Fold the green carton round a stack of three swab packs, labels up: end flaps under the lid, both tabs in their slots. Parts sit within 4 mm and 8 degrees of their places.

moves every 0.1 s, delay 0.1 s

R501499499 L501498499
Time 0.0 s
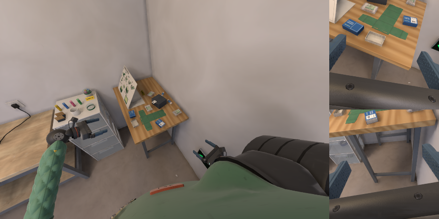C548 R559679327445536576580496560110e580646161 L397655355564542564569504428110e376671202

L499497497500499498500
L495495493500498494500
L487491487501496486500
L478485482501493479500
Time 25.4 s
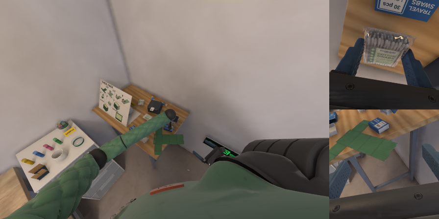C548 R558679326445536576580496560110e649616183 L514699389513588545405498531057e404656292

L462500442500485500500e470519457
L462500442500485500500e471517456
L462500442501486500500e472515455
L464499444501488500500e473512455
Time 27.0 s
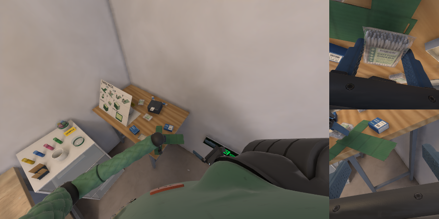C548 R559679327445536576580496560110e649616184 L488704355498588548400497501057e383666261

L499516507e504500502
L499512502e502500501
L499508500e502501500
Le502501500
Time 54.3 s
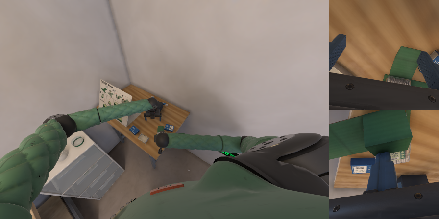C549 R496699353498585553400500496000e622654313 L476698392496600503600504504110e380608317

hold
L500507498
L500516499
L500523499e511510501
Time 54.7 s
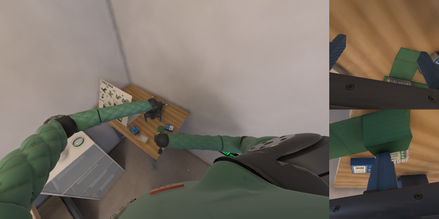C549 R496699353498585553400500496000e622654313 L476700391496600504600504504110e381609317

L499525499500501500500
L499523498
L499518498
L500512499
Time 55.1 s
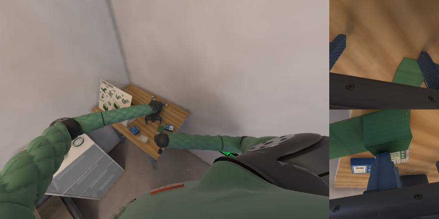C549 R496699353498585553400500496000e622654313 L476711391496600503600504503110e384614316

L500509498
L500504495
L499502493
L500502490
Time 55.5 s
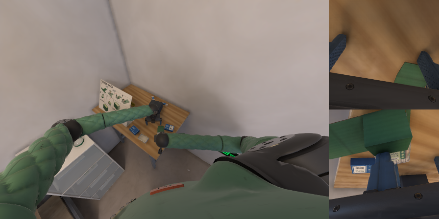C549 R496699353498585553400500496000e622654313 L476713392497600504600503503110e384615316

L500502490
L499501492
L499501493
hold
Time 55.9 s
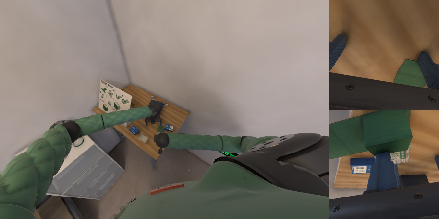C549 R496699353498585553400500496000e622654313 L476713390497600505600503505110e383616315

L499499494
L499497494
L500494494498503501500
L501491494496502501500
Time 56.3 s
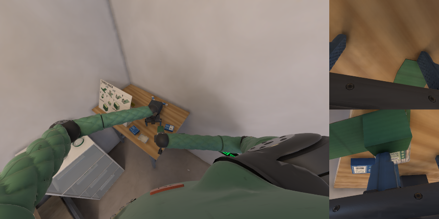C549 R496698352498585553400500496000e622654312 L476712389496600504600504505110e383615315

L500488495495502500500
L500486494495502500500
L500484493495501500500
L500482490493501500500
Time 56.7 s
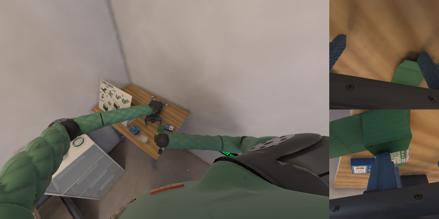C549 R496699353498585553400500496000e622654313 L476708387496600499600504503110e383613316

L500480486490501500500
L500481481489501500500
L499484477488500499500
L498487475485500499500
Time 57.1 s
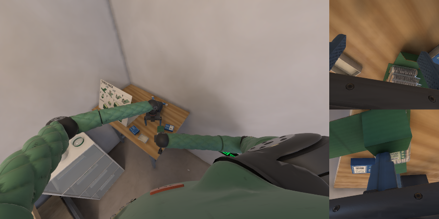C549 R496699353498585553400500496000e622654313 L476700380496598483600504502110e381611316

L498489476483500499500
L498491476482500499500e509502504
L498494477482500500500
L498496479485500500500
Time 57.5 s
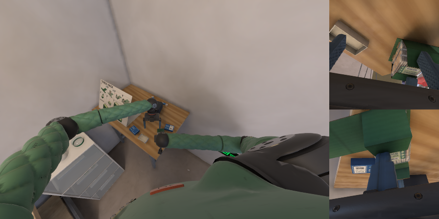C549 R496699353498585553400500496000e622655313 L475697372497592462600504501110e382612317

L498499480488500500500
L498499481491500500500
L499500482494500500500
L500499483496500500500
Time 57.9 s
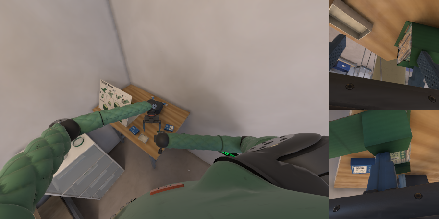C549 R496699353498585553400500496000e622654313 L475697364497585447600504501110e383614316

L500499484496501500500
L500501488497501500500
L500505492498500500500
L500506495
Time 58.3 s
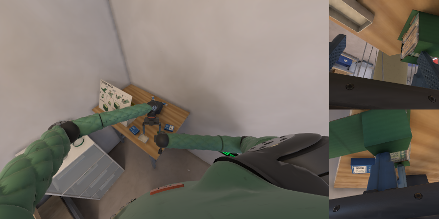C549 R496699353498585553400500496000e622654313 L475698358497582443600504500110e382616314

L500506497
hold
hold
hold
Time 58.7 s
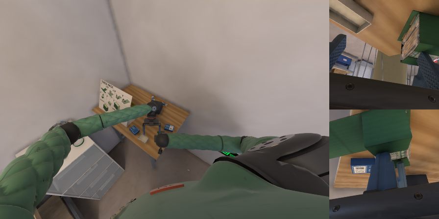C549 R496699353498585553400500496000e622655313 L475699358498582442600502500109e382617314

L499495498
L499486500501500502500e500491506
L501480510506500502500
L502481522512500501500
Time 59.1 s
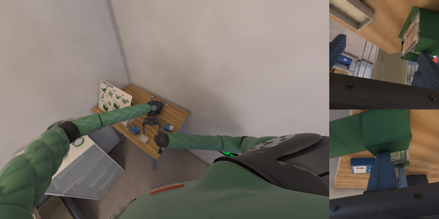C549 R496698353498585553400500496000e622654313 L475695359498583444600503500110e381616314

L503490534519500501500
L503499543524499500500
L503509544525497499500
L502517540524496498500e501502499
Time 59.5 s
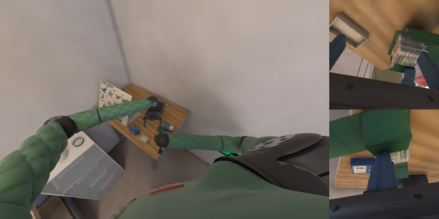C549 R496698353498585553400500496000e622654313 L477694377498596474600503503110e380610317

L500529524517496498500e503510496
L500537508510496499500
L500534492503493499500
L501518484497489499500
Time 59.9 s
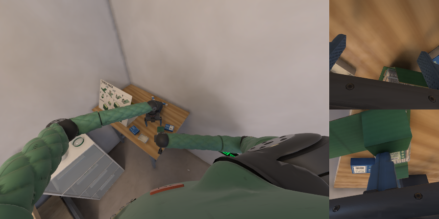C549 R496699353498585553400500496000e622654313 L478707382501599489599500511110e381615314

L501504479492484498500
L502493477488481497500
L502489476486479495500
L504490477486480494500
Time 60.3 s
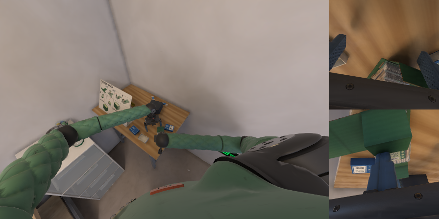C549 R496699353498585553400500496000e622654313 L478707374508597477594500533110e380619311

L505492479486480492500
L505494480487479491500e492517482
L504495481488479490500e490517479
L505495482488479489500
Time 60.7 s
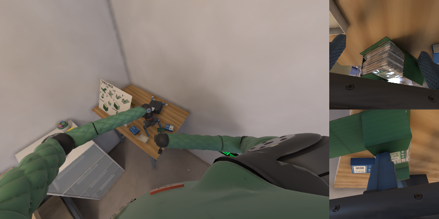C549 R496699353498585553400500496000e622654313 L480704366528589464580499560110e375625303

L506495484489480489500
L506496485490480489500
L506497487491480488500
L505498489493481488500
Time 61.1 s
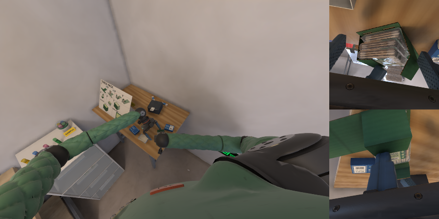C549 R496699353498585553400500496000e623654313 L483703360555575464555499583110e369636288

L506498489494481488500
L506498491494481488500e493519469
L506499492495481489500
L506498493497481491500
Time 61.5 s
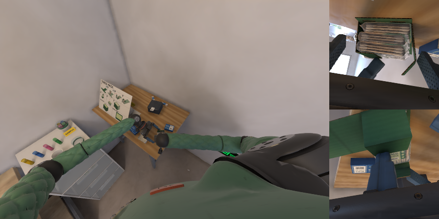C549 R496699353498585553400500496000e623654313 L486702357574563475533500595110e366643278

L505499494499481493500
L504499495500482494500
L502499497500484495500
L502499498500487496500
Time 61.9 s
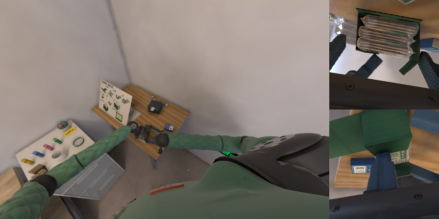C548 R496699354498585553400500496000e623654313 L488702355584554497504500600110e362650261

L501499499500493498500
hold
hold
hold
